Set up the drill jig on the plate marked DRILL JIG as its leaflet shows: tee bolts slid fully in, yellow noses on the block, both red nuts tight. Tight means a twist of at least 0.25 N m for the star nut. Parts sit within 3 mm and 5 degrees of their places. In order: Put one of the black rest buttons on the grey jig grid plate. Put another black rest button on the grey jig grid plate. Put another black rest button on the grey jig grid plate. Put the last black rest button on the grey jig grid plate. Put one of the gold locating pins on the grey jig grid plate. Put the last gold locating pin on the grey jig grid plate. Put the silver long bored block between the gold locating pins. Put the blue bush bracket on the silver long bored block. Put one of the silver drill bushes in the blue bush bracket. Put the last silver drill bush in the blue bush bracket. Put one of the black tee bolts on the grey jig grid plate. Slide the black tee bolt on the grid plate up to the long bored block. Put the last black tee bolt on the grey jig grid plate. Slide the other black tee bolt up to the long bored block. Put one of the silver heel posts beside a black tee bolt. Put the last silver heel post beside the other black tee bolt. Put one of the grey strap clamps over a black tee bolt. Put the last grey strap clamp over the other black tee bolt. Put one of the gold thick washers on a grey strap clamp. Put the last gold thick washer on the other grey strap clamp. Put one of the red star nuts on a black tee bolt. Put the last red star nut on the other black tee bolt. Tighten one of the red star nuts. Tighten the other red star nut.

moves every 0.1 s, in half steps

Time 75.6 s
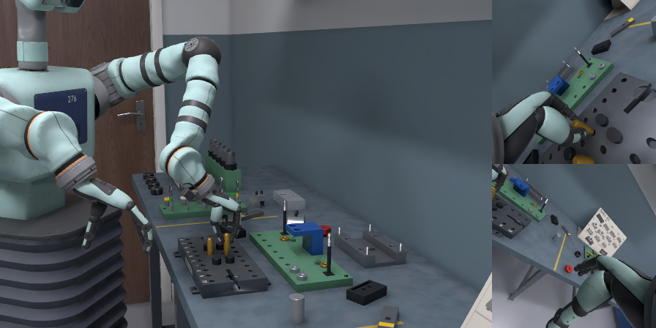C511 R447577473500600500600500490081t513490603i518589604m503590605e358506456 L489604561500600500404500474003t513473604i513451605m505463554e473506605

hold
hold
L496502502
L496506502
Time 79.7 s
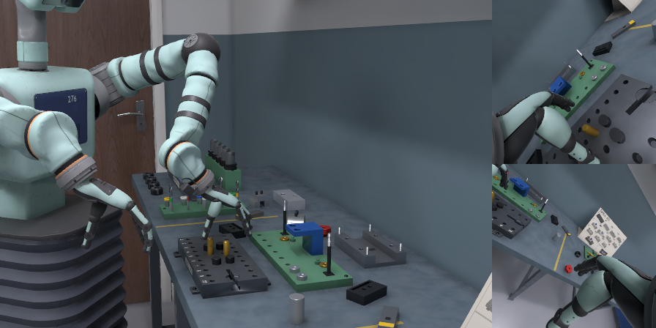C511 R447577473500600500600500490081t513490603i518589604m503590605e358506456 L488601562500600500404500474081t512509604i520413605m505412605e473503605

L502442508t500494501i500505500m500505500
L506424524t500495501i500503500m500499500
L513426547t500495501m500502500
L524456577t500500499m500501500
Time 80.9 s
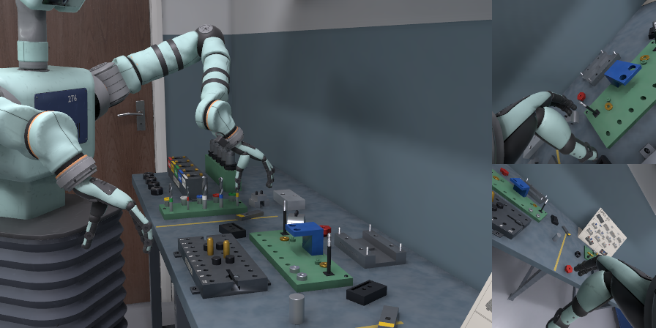C511 R447577473500600500600500490081t513490603i518589604m503590605e358506456 L505585612500600500403500474068t513501605i520421605m505420605e473498666

L532498605
L531498603
L531496603e446524582
L532496605
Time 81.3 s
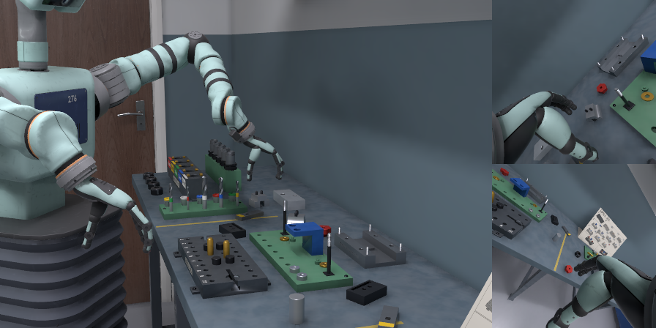C511 R447577473500600500600500490081t513490603i518589604m503590605e358505456 L513585635500600500403500474068t513501605i520421605m505420605e461502687

L533498607
L532498605
L531498603
L533496602
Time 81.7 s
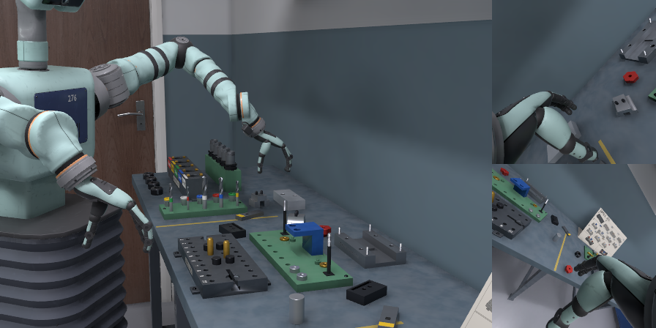C511 R447577474500600500600500490081t513490603i518589604m503590605e358505456 L520585659500600500403500474068t513501605i520421605m505420605e450505698

L534496604
L532496605
L531498603
L531498603
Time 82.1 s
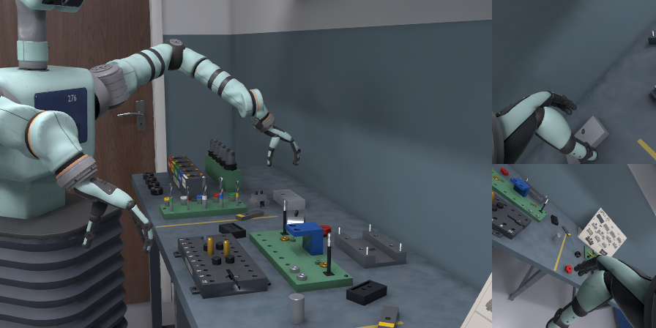C511 R447577474500600500600500490081t513490603i518589604m503590605e358505456 L528586682500600500404499474068t513501605i520421605m505420605e445507701

L529510595
L522542572
L514572545
L506588520
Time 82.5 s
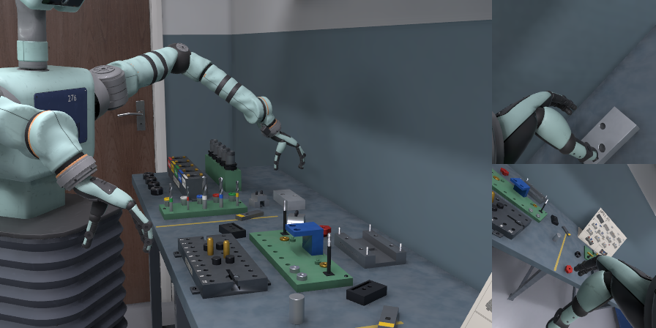C511 R447577474500600500600500490081t513490603i518589604m503590605e358505456 L534595699500600500404500474068t513501605i520421605m505421605e450510699

L499588503
L496570497
L496542497
L496516497
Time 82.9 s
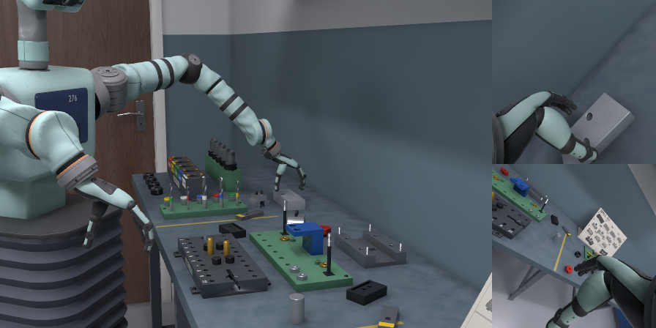C511 R448577474500600500600500490081t513490603i518589604m503590605e358505456 L534610700500600500404500474068t513501605i520421605m505421605e456517696

hold
hold
L497498499
L497504499
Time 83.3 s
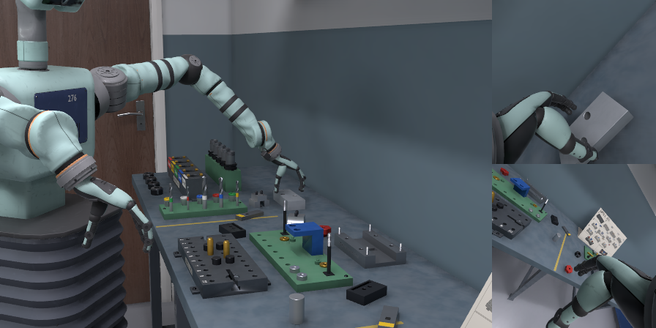C511 R447577474500600500600500490081t513490603i518589604m503590605e358505456 L534611699500600500404500474068t513501605i520421605m505421605e457518696

L497518499
L496526500
L497522499
L496514497
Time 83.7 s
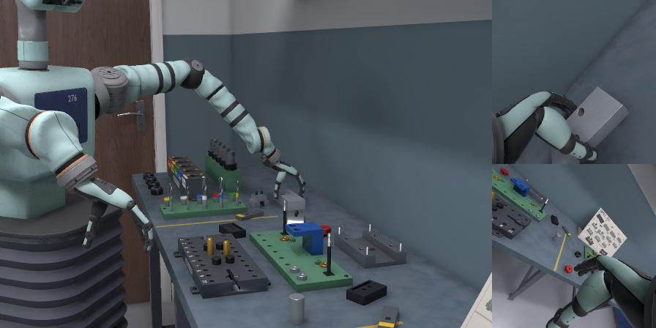C511 R447577474500600500600500490081t513490603i518589604m503590605e358505456 L534616699500600500404500474068t513501605i520421605m505421605e458521695

L497504499
hold
hold
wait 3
L499496498
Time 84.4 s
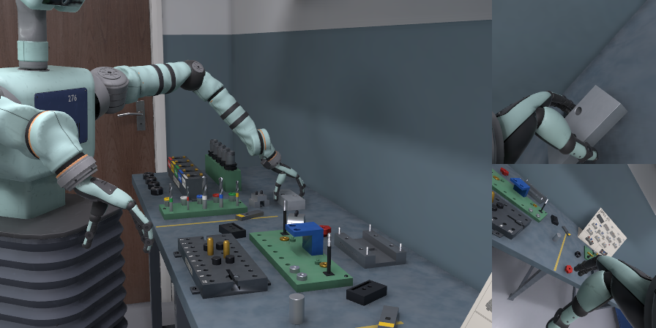C511 R447577474500600500600500490081t513490603i518589604m503590605e358505456 L534617699500600500404500474068t513501605i520421605m505421605e458522695

L498496496
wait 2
Li500501500m500502500
Lt500497500i500505500m500505500
hold
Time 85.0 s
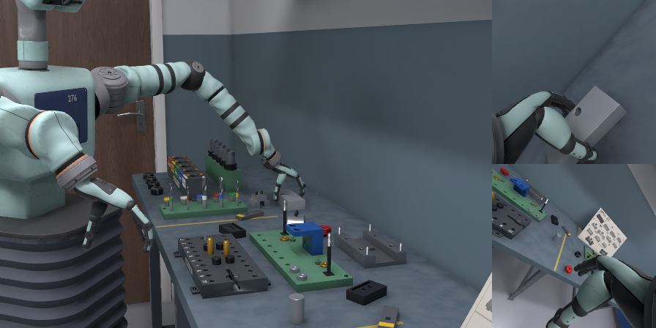C511 R447577474500600500600500490081t513490603i518589604m503590605e358505456 L534617699500600500404500474066t513501605i520422605m505422605e458522695

Li500505500m500505500
Lt500498500i500505500m500505500
Lt500498500i500505500m500505500
Li500505500m500505500
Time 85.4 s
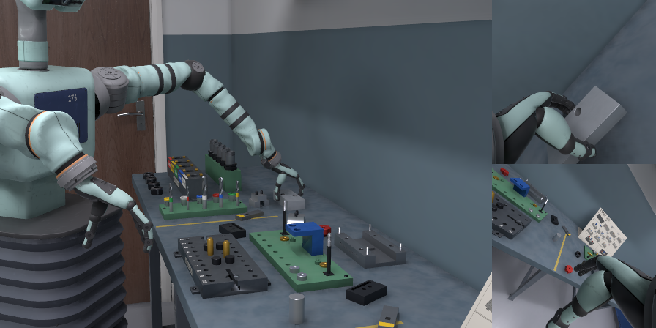C511 R447577474500600500600500490081t513490603i518589604m503590605e358505456 L534617699500600500404500474056t513497605i520428605m505428605e458522695

Lt500498500i500499500m500499500
Lm500499500
Lt500498500
hold
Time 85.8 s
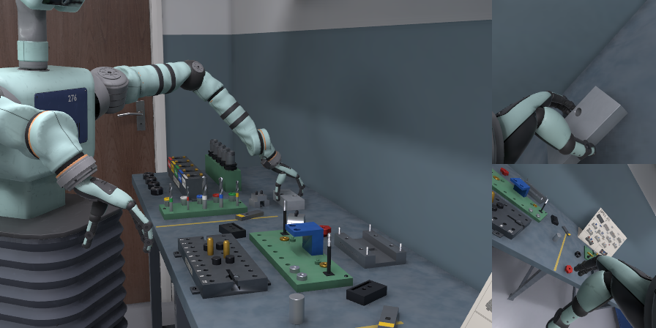C511 R447577474500600500600500490081t513490603i518589604m503590605e358505456 L534617699500600500404500474055t513495605i520427605m505428606e458522695

Lt500498500
hold
Lt500501500m500501500
Lt500489500i500507500m500507499
Lt501475497i499513499m500513497
Lt502466493i499517498m500517496
hold
Lt503466492i499517498m499518496
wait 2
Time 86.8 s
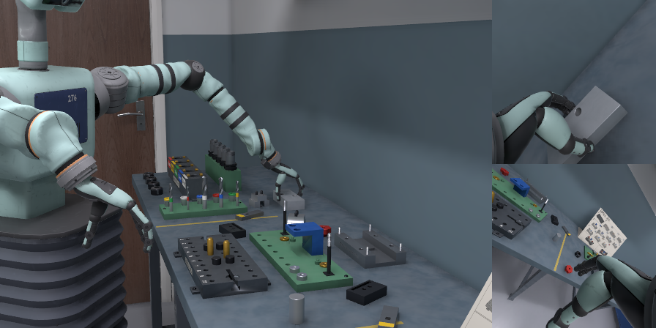C511 R447577474500600500600500490081t513490603i518589604m503590605e358505456 L534617699500600500404500474050t513493605i520430605m505430605e458522695

L498474501
L498448501
L497420499
L496394497
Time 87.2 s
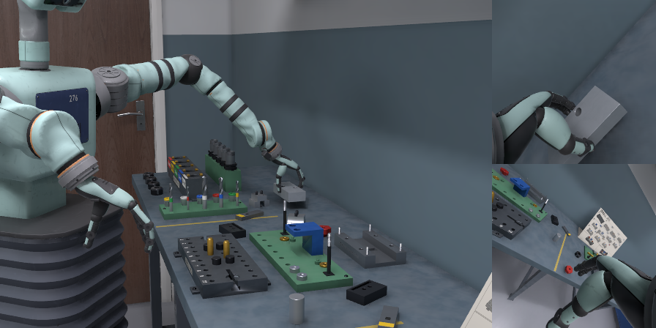C511 R448577474500600499600500490081t513490603i518589604m503590605e358505456 L534608699500600500404500474050t513492605i520430605m505430605e455516697

L495382496
L493386490
L484408465
L475434434
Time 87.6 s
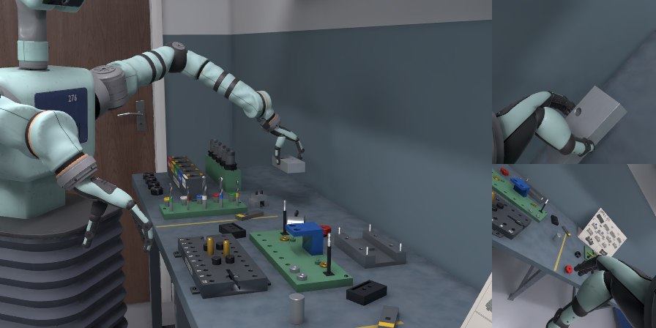C511 R447577474500600499600500490081t513490603i518589604m503590605e358505456 L532586696500600500404500474050t514492605i520430606m505430605e445508702

L468462413
L464482399
L461490394
L458492393t501467492
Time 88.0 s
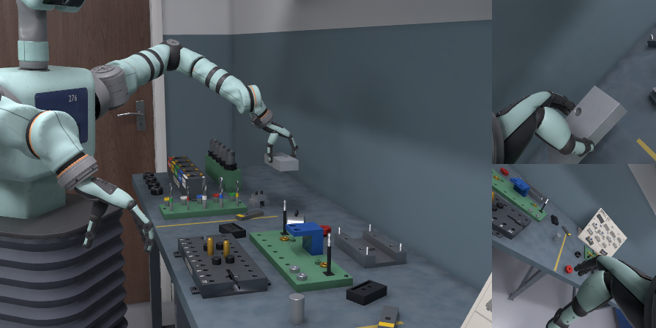C511 R448577474500600500600500490081t513490603i518589604m503590605e358505456 L525582675500600501404500473050t514492605i520430606m505430605e443507702

L459494395
L460494397e535492475
L460492397
L460492397
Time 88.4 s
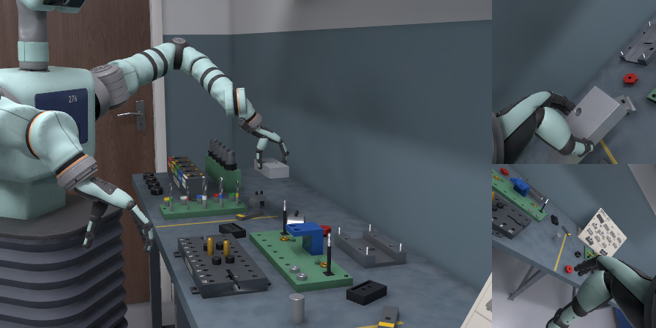C511 R447577474500600499600500490081t513490603i518589604m503590605e358506456 L517582653501600500404501474050t513493605i520430606m505430605e450506698

L460494397
L460494397
L460494397
L461492399e561488423
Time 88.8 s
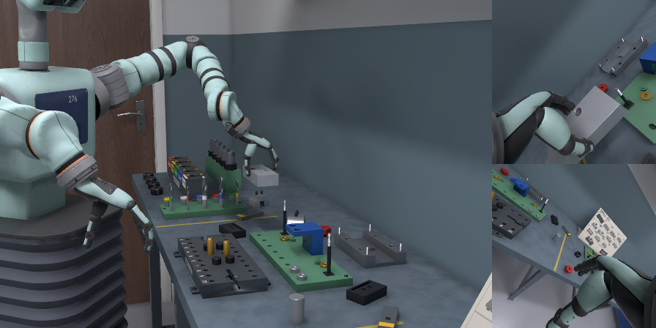C511 R447577474500600499600500490081t513490603i518589604m503590605e358506456 L508582630500600500404500473050t513493605i520430606m505430605e462504686

L461492399e559484413
L459494400e553484407
L459496400498500501500e547490399
L461492399e539492392
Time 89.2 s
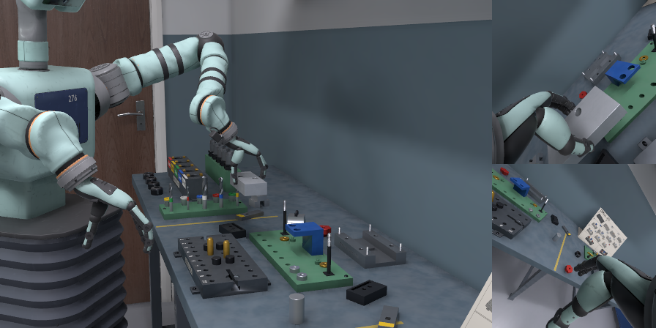C511 R447577473500600500600500490081t513490603i518589604m503590605e358505456 L500582607500600500404500473050t513493605i520430606m505430605e474501666

L459492400e530492388
L460494401e520492386
L460492401
L460494401
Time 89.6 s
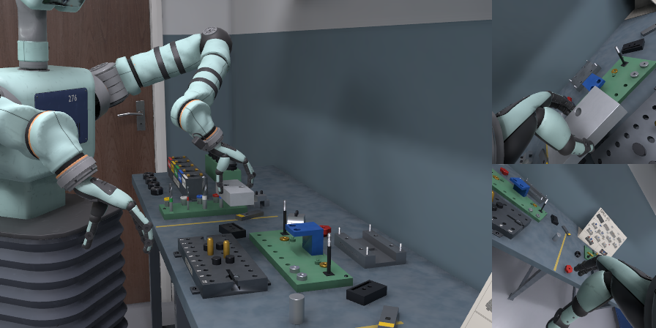C511 R447577473500600500600500490081t513490603i518589604m503590605e358505456 L492582584500600500404500473050t513493605i520430606m505430605e479499640

L461498403
L464508408
L474538437
L486566469
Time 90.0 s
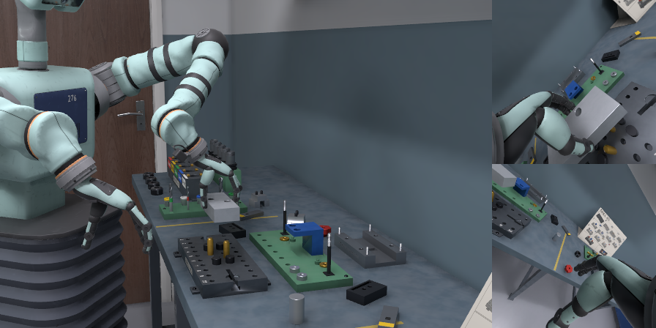C511 R447577473500600500600500490081t513490603i518589604m503590605e358505456 L484587565500600501404500473050t513493605i520430606m505430605e478502618

L496562493
L500544504e497518472
L499520507e491494478
hold
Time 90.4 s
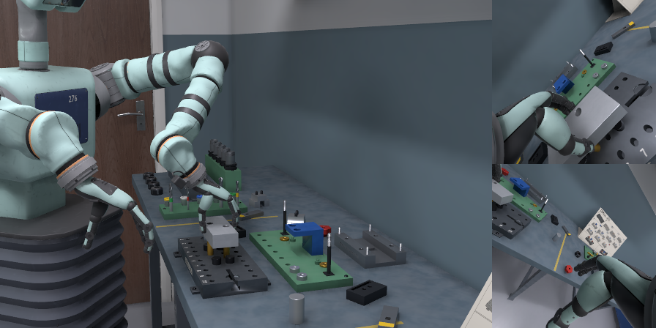C511 R448577473500600500600500490081t513490603i518589604m503590605e358505456 L484599563500600500404500473050t513493605i520430606m505430605e477508612

hold
hold
hold
hold
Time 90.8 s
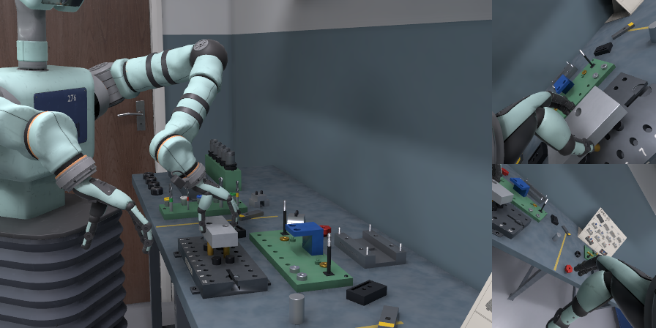C511 R447577473500600500600500490081t513490603i518589604m503590605e358505456 L484598563500600500404500473050t513493605i520430606m505430605e477507612

L498494505
L499494507e497492499
L498494505
hold
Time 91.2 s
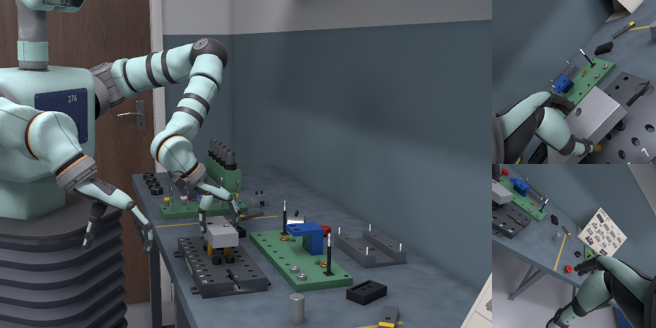C511 R447577473500600500600500490081t513490603i518589604m503590605e358505456 L484599564500600500404500473050t513493605i520430606m505430605e477506612

hold
hold
L499496503
L499498503
L499502503
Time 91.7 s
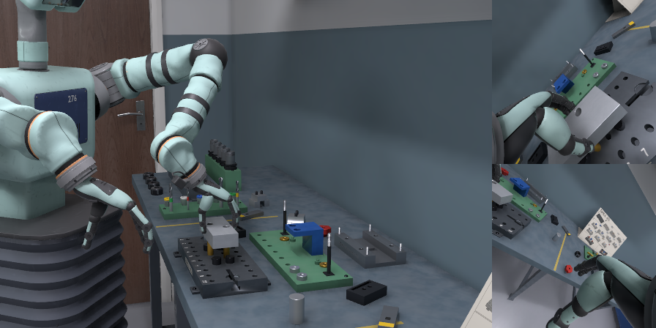C511 R447577473500600500600500490081t513490603i518589604m503590605e358505456 L484599564500600500404500474050t513493605i520430606m505430605e477507612

L499504503
L497502504e494496489
L497502504e492494484
L499502503e491494482
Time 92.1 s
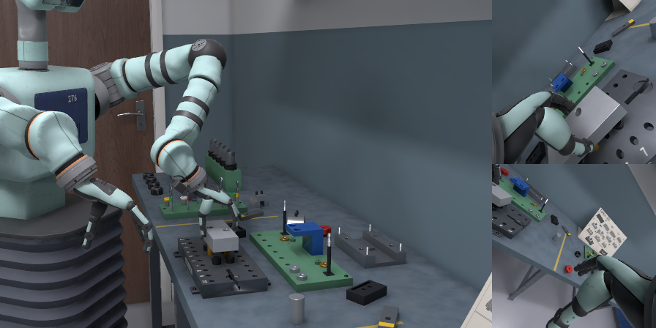C511 R447577473500600500600500490081t513490603i518589604m503590605e358505456 L484601564500600500404500473050t513493605i520430606m505430605e476507610

L499504503e485488476
L497502504500502500500e486488478
L497502504e487492480
L499500503e483486475
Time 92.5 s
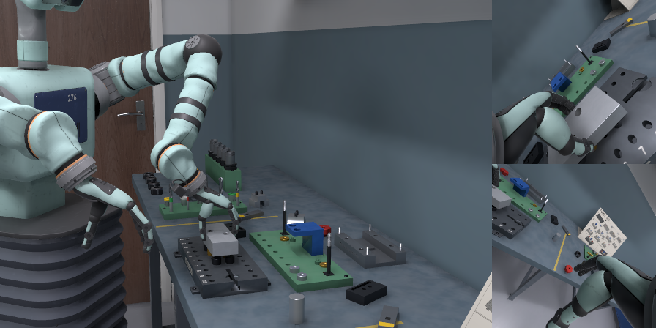C511 R447577473500600500600500490081t513490603i518589604m503590605e358505456 L484603564500600500403500474050t513493605i520430606m505430605e473504605

L497504504e481490472
L498500501e480486474
L498502501t501466492i498517497m500517495e479488473
L499500503e484494479
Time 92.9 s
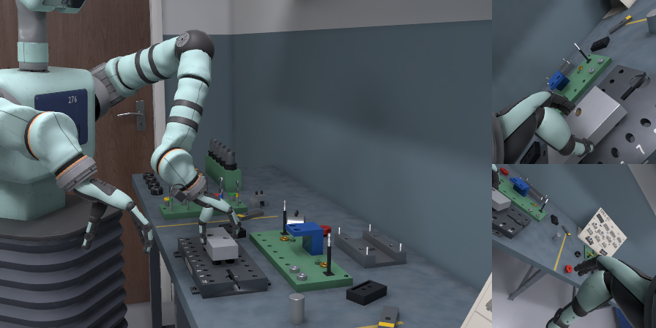C511 R447577473500600500600500490081t513490603i518589604m503590605e357506456 L484606564500600500403500474050t513493605i520430605m505430605e469501599

Le493498490
hold
hold
L497494504500498500500t501472495i499514498m500514497
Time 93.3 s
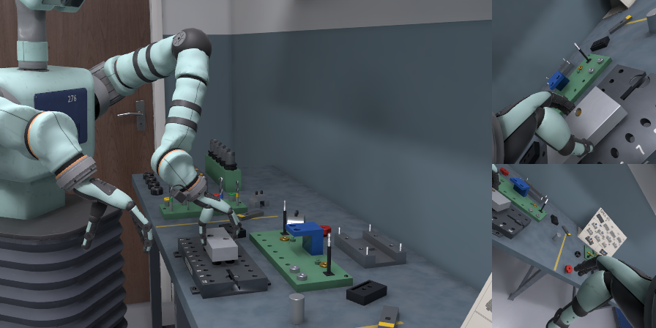C511 R447577473500600500600500490081t513490603i518589604m503590605e358505456 L484606564500600500403500474050t512493605i520430605m505430605e468501598

L497498504t500489499i500505499m500505499e494498492
Lt500501500i500499500m500499500
L497496504500502500500t500501500i500499500m500499500
Lt500502500i500499500m500499500
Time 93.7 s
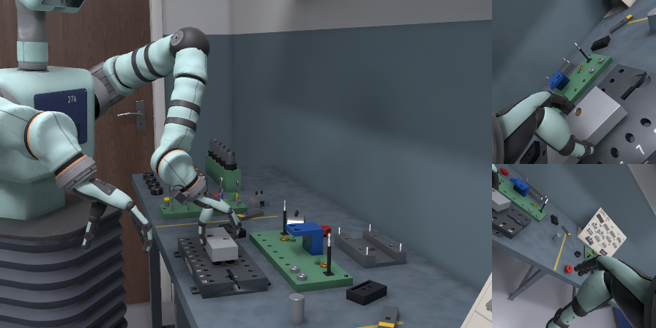C511 R447577473500600500600500490081t513490603i518589604m503590605e358506456 L484606564500600500403500474054t512495605i520428605m506428605e467500598

Lt500502500i500498500m500498500
Lt500505500i500495500m500495500
Lt500506500i500493500m500493500
Lt500503500i500496500m500496500
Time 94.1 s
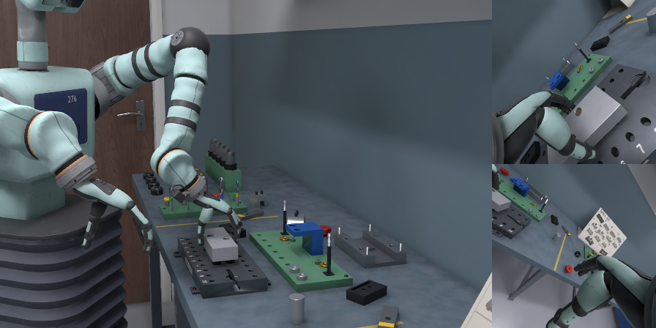C511 R447577473500600500600500490081t513490603i518589604m503590605e358506456 L484606564500600500403500474065t512500605i520422605m506423605e467500598

hold
Lt501499500
hold
L499486503t500506500i500493500m500493500
L501464502t500509499m500490500
L517450507
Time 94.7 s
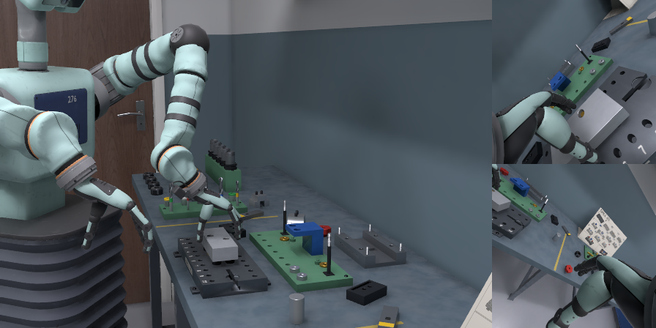C511 R447577473500600500600500490081t513490603i518589604m503590605e358506456 L484603564500600500403500474076t512505605i520416605m506416606e467497599

L547448516i500496500
L571460524
L586474527
L593484528e538522564
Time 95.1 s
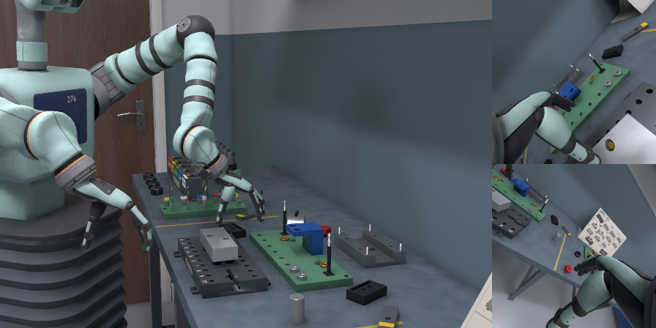C511 R447577473500600500600500490081t513490603i518589604m503590605e358506456 L499594568500600500403500474081t513509604i520412605m506412605e471493610

L594486530e539532566
L594486530499498498500e534538561
L593486528e529540555
L592494529e519536537
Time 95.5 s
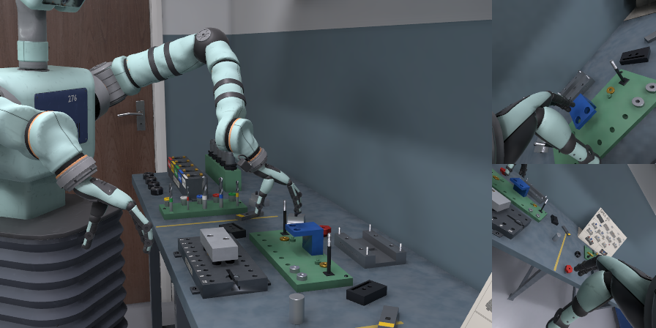C511 R447577473500600500600500490081t513490603i518589604m503590605e358505456 L520592574499600500404500473081t513509604i520412605m506412605e478501623

L582510527
L557524518
L527530509
L506526503
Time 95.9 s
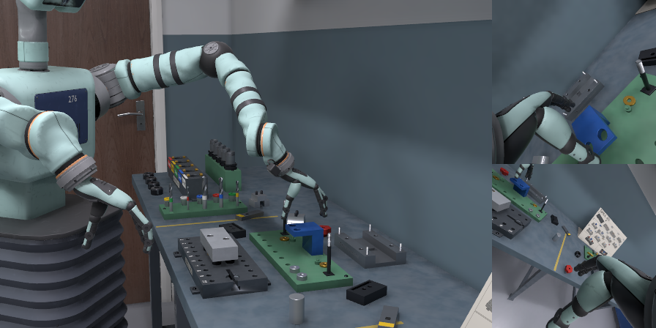C511 R447577473500600500600500490081t513490603i518589604m503590605e357506456 L533597578499600500404500473081t513509604i520412605m506412605e481509625

L498510501
hold
hold
hold
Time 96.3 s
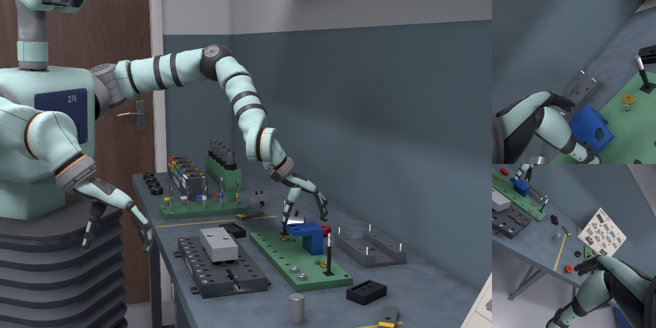C511 R447577473500600500600500490081t513490603i518589604m503590605e357506456 L533598578500600500404500473081t513509604i520412605m506412605e481510625

hold
hold
L498498501
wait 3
L497508504
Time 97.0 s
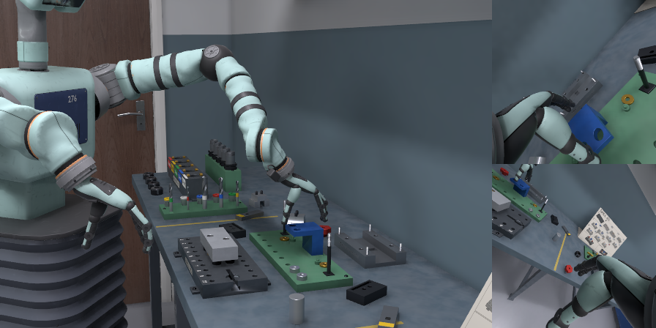C511 R447577473500600500600500490081t513490603i518589604m503590605e357506456 L533598577500600500404500473081t513509604i520412605m506412605e481510625

L497520504
L499520503
L499514503
L497508504
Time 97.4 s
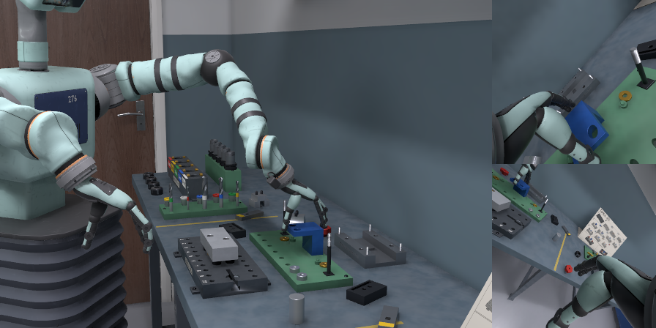C511 R447577473500600500600500490081t513490603i518589604m503590605e358506456 L533603577500600500404500473081t513509604i520412605m506412605e482514624

hold
hold
hold
hold
L499496503500498500500t500494501i500504501m500502500
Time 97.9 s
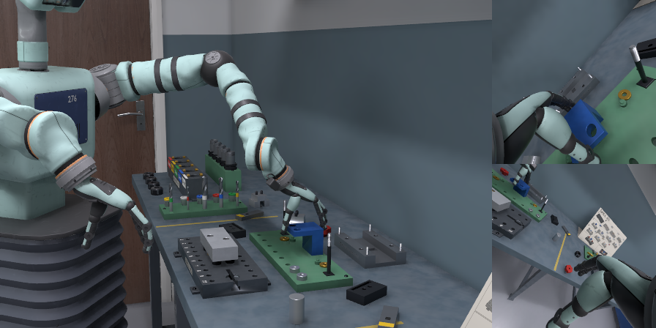C511 R447577473500600500600500490081t513490603i518589604m503590605e357506456 L533603578500600500404500473081t513508604i520412605m506412605e482514624

Lt500492501i500506501m500505500
hold
L499498503500502500500t500496500i500504500m500505500
Lt500501500i500503500m500505500
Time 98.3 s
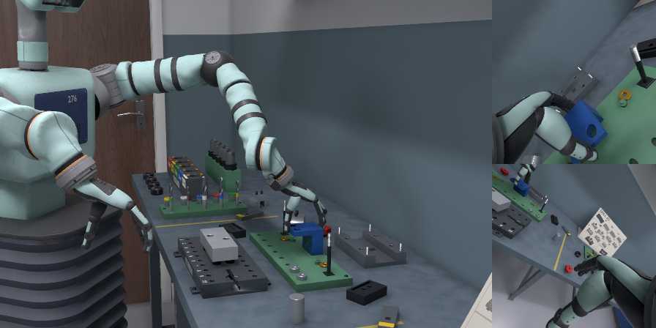C511 R447577473500600500600500490081t513490603i518589604m503590605e358506456 L533603578500600500404500473071t513502605i520419606m506418605e482514624

Li500498500m500505500
Li500498500m500505500
Lt500493501i500503500m500502500
Lt500480501i499510501m500507500
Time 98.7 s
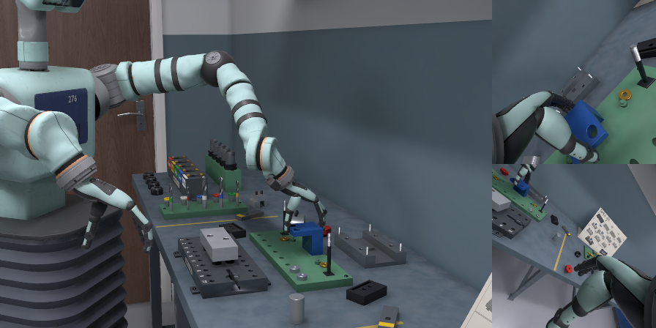C511 R447577473500600500600500490081t513490603i518589604m503590605e357506456 L533603578500600500404500473069t513502605i520420606m506420605e482514624

Lt501469499i499515501m500513499
L498494501t501468498i499515501m499516499
L499486503m499516498
L499474503
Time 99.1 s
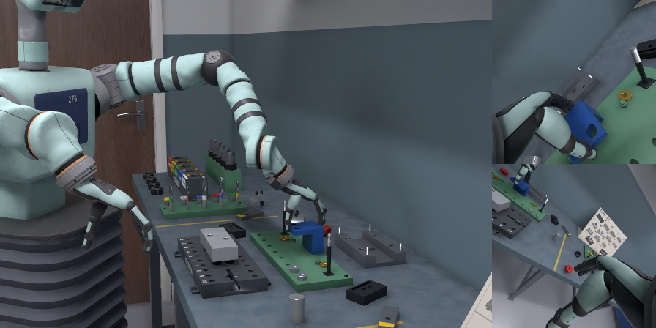C511 R447577473500600500600500490081t513490603i518589604m503590605e357506456 L533602578500600500404500474066t513499605i520421606m505421605e482513624

L496464502m500516498
L490458498500504500500
L474452489500510500500
L458452479500516500500
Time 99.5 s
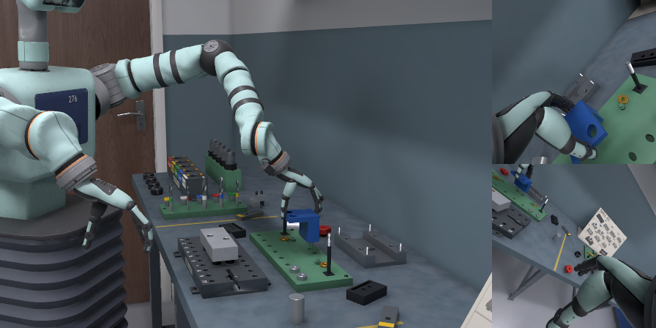C511 R447577473500600500600500490081t513490603i518589604m503590605e357506456 L529594575500600500402500479066t513499605i520421606m505421605e481507626

L440460468500524500500
L427470459500526500500e487466489
L427474459498524501500e487470484
L433478463498522501500
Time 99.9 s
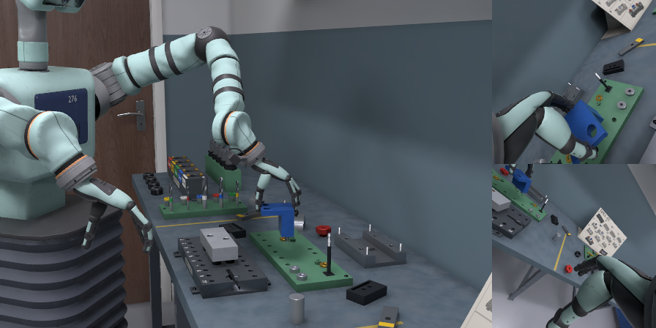C511 R447577473500600500600500490081t513490603i518589604m503590605e357506456 L515588567500600500400500497066t513499605i520421606m505421605e478499625

L449482472500516500500
L464486483500510500500
L481490494
hold
